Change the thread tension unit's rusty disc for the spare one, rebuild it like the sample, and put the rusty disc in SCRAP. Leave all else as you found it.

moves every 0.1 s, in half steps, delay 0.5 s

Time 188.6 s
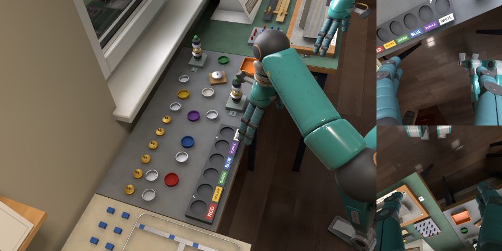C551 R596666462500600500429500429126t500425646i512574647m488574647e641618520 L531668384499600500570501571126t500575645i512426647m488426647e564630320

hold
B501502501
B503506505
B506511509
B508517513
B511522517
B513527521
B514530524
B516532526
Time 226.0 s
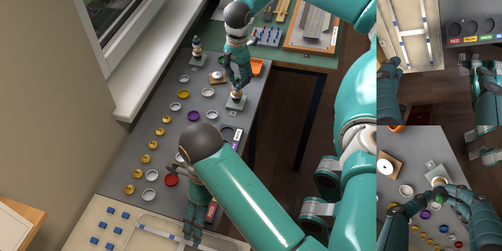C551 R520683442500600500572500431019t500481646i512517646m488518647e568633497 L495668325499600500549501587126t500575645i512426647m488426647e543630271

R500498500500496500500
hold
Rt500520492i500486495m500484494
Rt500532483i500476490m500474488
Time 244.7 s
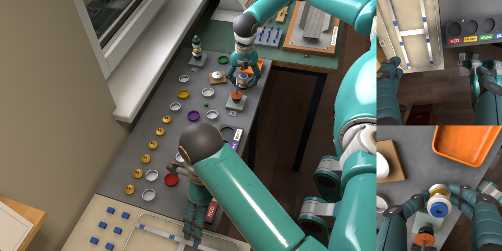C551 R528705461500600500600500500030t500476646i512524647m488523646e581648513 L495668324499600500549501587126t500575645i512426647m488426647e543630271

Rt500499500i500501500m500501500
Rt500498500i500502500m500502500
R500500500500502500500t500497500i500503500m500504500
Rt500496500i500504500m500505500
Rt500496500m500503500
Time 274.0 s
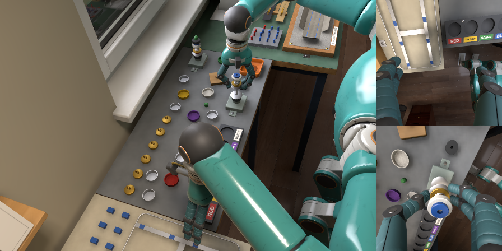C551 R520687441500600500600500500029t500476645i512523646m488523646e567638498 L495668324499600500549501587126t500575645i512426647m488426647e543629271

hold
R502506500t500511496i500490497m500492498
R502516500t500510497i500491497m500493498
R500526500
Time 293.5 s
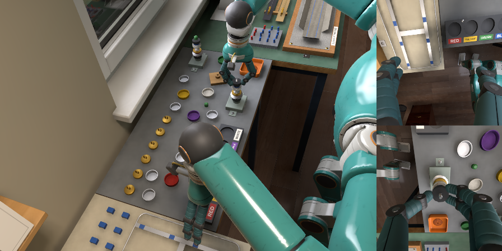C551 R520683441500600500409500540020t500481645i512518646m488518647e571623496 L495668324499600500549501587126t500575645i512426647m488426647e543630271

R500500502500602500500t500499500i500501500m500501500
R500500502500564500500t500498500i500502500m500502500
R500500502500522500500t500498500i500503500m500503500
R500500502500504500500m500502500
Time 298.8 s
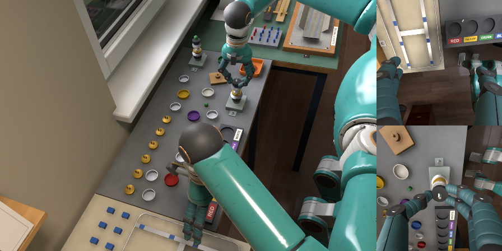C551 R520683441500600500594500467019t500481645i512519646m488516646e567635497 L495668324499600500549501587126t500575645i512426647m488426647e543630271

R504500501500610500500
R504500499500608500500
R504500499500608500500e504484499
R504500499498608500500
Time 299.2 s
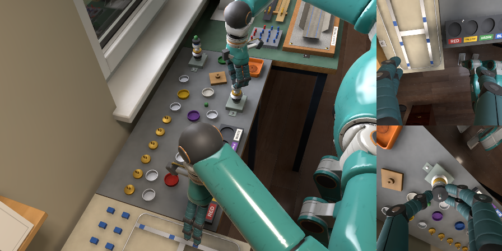C551 R520683441500600500529500404019t500481645i512518646m488516646e568633497 L495668324499600500549501587126t500575645i512426647m488426647e543630271

R502500498498608500500e504484499
R502500498500610500500
R503500496500608500500e503480495
R500500498500610500500
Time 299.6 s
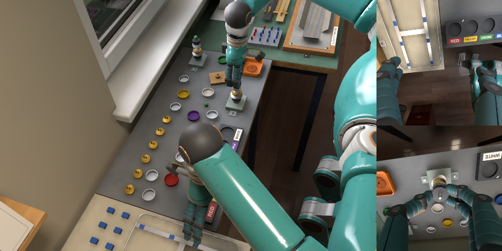C551 R520683442500600500449500414019t500482645i512518646m488516646e569630497 L495668324499600500549501587126t500575645i512426647m488426647e543630271

R500500498498610500500
R500500498500608500500e503482495
R500500498500610500500
R498500498500610500500e504478493
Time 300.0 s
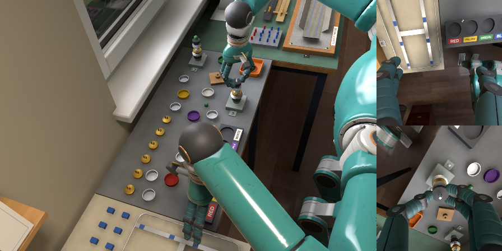C551 R520683442500600500402500480019t500482645i512519646m488516646e570626497 L495668325499600500549501587126t500575645i512426647m488426647e543630271

R498500500500610500500
R498500500500608500500t500511496i500491497m500492497
R498500502500608500500t500504499i500497499m500497499e506480493
R498500502500602500500t500499500i500501500m500501500
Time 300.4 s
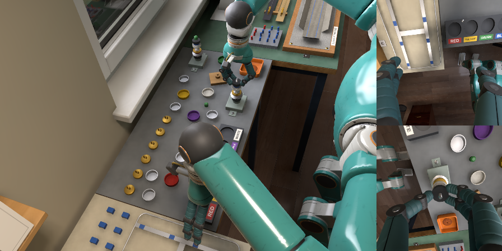C551 R520683441500600500413500550019t500482645i512519646m488516646e571622496 L495668324499600500549501587126t500575645i512426647m488426647e543630271

R500500502500564500500t500498500i500502500m500502500
R500500502500522500500t500498500i500503500m500503500
hold
R500500500500500500500t500500499i500501500
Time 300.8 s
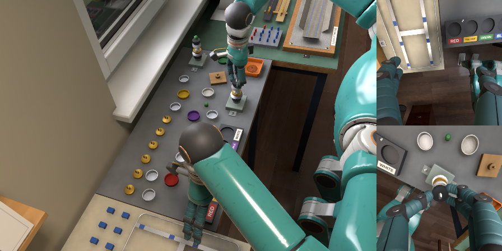C551 R520683441500600500479500598019t500482645i512519646m488516646e571618494 L495668324499600500549501587126t500575645i512426647m488426647e543630271

hold
R500500500500492500500i500499500
R500500500500454500500
R500500500500412500500e497514505
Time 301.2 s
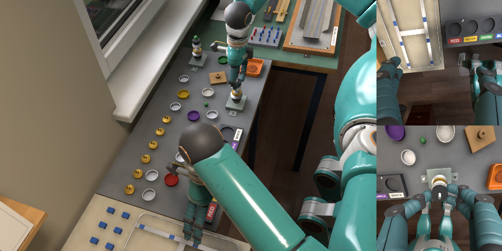C551 R520683441500600500537500593024t500478646i512521646m488518646e572616493 L495668324499600500549501587126t500575645i512426647m488426647e543630271

R502500500500394500500
R502500500500392500500m500502500
R502500500500390500500e498516508
R502500500500392500500
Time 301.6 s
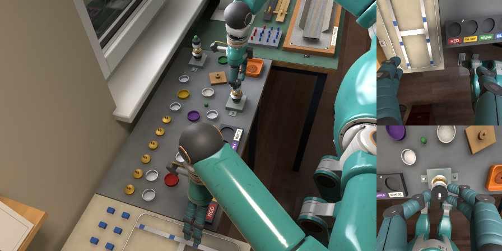C551 R520683441500600500531500595026t500478645i512521646m488520646e572616493 L495668324499600500549501587126t500575645i512426647m488426647e543630271

R500500500500392500500t500499501i500501500
R500502500500390500500e497518505
R500500500500390500500
R500500502500390500500
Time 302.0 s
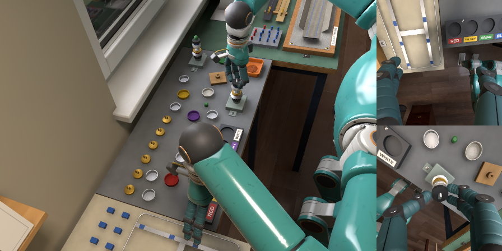C551 R520683441500600500463500593025t500478645i512521646m488520646e571620495 L495668324499600500549501587126t500575645i512426647m488426647e543630271

R500500502500390500500e497514504
R500500500500392500500
R500500500500390500500
R500500500500390500500e496516501
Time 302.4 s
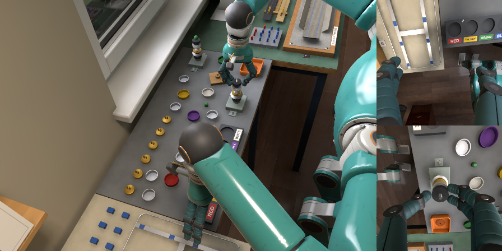C551 R520683441500600500403500526027t500477645i512522646m488522646e570624496 L495668324499600500549501587126t500575645i512426647m488426647e543630271

R500500502500392500500
R498500502500392500500
R498500500502390500500e495510497
R498500500502390500500
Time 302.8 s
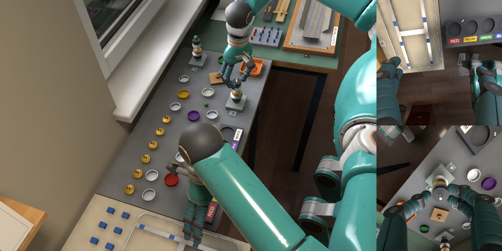C551 R520683441500600500416500446028t500477646i512522646m488522646e570627497 L495668324499600500549501587126t500575645i512426647m488426647e543630271

R498500500500392500500
R498500500500392500500e496512499
R498500498500392500500
R500500498500390500500e500508502
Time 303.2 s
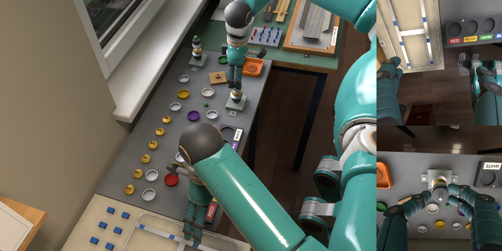C551 R520683442500600500483500401028t500477646i512522646m488522646e569632498 L495668324499600500549501587126t500575645i512426647m488426647e543630271

R500502500500392500500
R500500500500390500500
R500500498500390500500e498508500
R500500498500390500500
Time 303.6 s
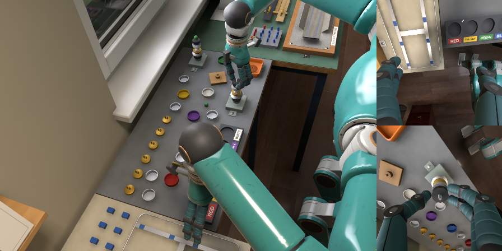C551 R520683442500600500562500421028t500477646i512522646m488522646e568634497 L495668325499600500549501587126t500575645i512426647m488426647e543630271

R500500498500390500500
R500500498500400502500t500504500i500496500m500496500
R500500498500436502500t500505500
R500500500500476500500t500505500i500496500m500496500
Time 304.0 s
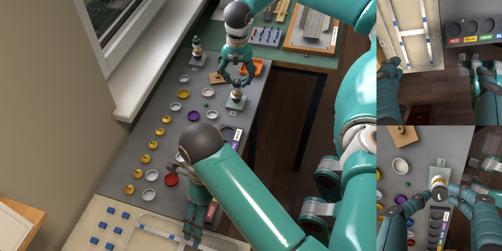C551 R520683441500600500598500482028t500477646i512522646m488522646e567637497 L495668325499600500549501587126t500575645i512426647m488426647e543630271

Rt500501500i500501500m500495500
Rt500503499i500498500m500499500
Rt500509497i500494498m500495498
Rt500512495i500491497m500493497
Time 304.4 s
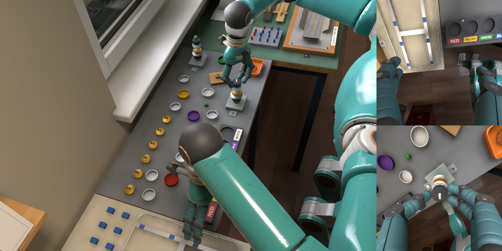C551 R520683441500600500577500563024t500479646i512520646m488520646e567639497 L495668324499600500549501587126t500575645i512426647m488426647e543630271

R500500500502508500500m500492497e502490500
R500500502500546500500t500512496e502488500
R500500502500586500500i500492498m500492497
R500498502500606500500t500513495m500491497
R502500502500610500500t500514494i500491497m500490496e502490500
R502500502500610500500t500515494i500490497
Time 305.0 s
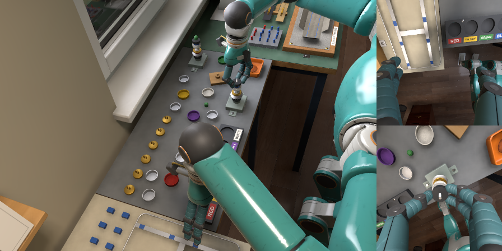C551 R520683441500600500574500567019t500481645i512518646m488517646e566640497 L495668324499600500549501587126t500575645i512426647m488426647e543630271

R502500502500610500500m500489497e506486501
R502500502498608500500
R504500503498608500500
R504500501500610500500e504486501
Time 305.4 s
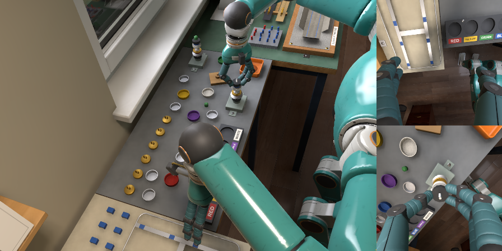C551 R520683441500600500598500519019t500482645i512518646m488517646e567638497 L495668324499600500549501587126t500575645i512426647m488426647e543630271

R504500501500610498500
R504500501500608498500e504482499
R504500501500608500500
R504500499500610500500
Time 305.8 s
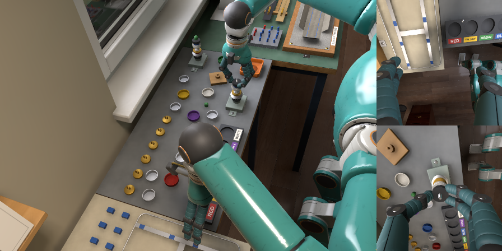C551 R520683441500600500580500440018t500482645i512518646m488517646e568635497 L495668324499600500549501587126t500575645i512426647m488426647e543630271

R504500499500610500500
R502500498500610500500e504482499
R502500498498610500500
R502500498498608500500
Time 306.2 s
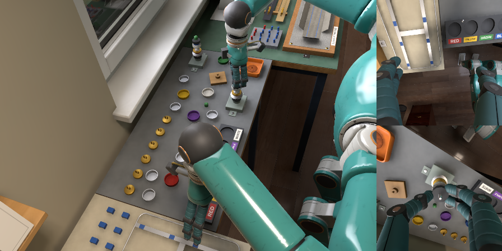C551 R520683442500600500509500400018t500482645i512518646m488517646e568632497 L495668325499600500549501587126t500575645i512426647m488426647e543630271

R502500498500608500500e505480497
R500500498500610500500
R500500498500610500500
R500500498500608500500e503482495
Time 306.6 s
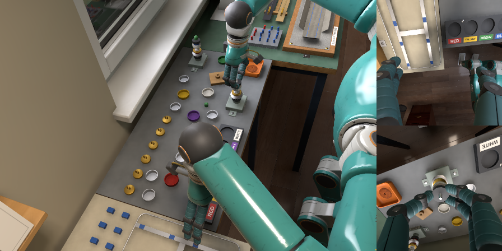C551 R520683442500600500432500426018t500482645i512518646m488517647e569629497 L495668325499600500549501587126t500575645i512426647m488426647e543630271

R500500498500610500500
R500500500500610500500
R498500500498608500500e505480495
R498500500498610500500
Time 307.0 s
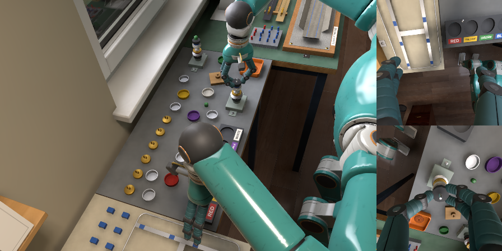C551 R520683441500600500400500501018t500482645i512518646m488517647e570625497 L495668324499600500549501587126t500575645i512426647m488426647e543630271

R498500502500610500500t500511496i500492497m500491497
R498500502500610500500t500504499i500497499m500497499e506478493
R500500502500602500500t500499500i500501500m500501500
R500500502500562500500t500498500i500503500m500502500
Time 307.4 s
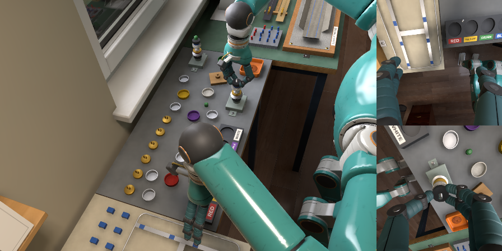C551 R520683441500600500433500574018t500482645i512518646m488517647e571622496 L495668324499600500549501587126t500575645i512426647m488426647e543630271

R500500502500522500500t500498499i500504500m500504500
Rt500498499
hold
R500500500500492500500
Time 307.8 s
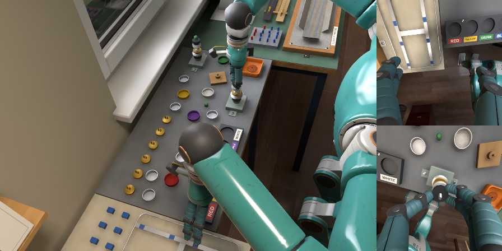C551 R520683441500600500510500600019t500481646i512518646m488517647e572617494 L495668324499600500549501587126t500575645i512426647m488426647e543630271

R500500498500454500500
R500500498500412500500m500501500e497514505
R500500500500394500500
R502500500500392500500
